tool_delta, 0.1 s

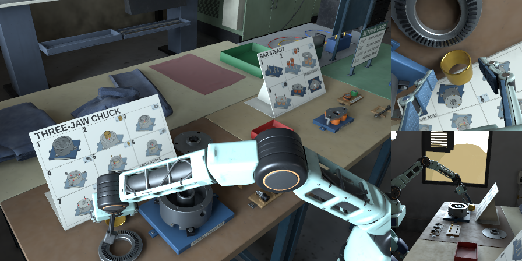R -212 743 683, -18 83 54, -95 0 -31, 82. Camera 805, 1 55 83, 100 -3 0

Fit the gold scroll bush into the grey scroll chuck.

R509499516
